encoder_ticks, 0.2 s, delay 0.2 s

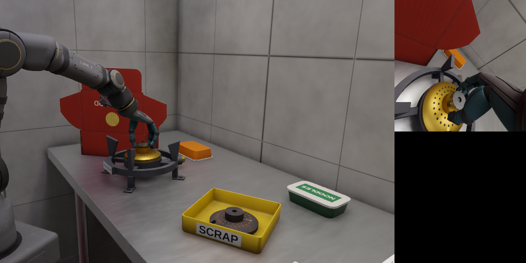R joints 81 11 72 109 -36 38 42, 494 -128 107, -2 1 -100, 85 -52 -2, 42, tips 8 11 104, 19 66 106, 4 66 106. Torso joints 423. Base. Camera -329 -651 386, 90 37 -24, 39 -92 3
2972,2170,2872,3284,1637,2484,2528,42,8,11,104,19,66,106,4,66,106,423,0,0,2048

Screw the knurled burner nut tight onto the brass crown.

3134,2280,3021,3284,1716,2437,2188,42,12,12,104,18,66,106,4,67,105,423,0,0,2048
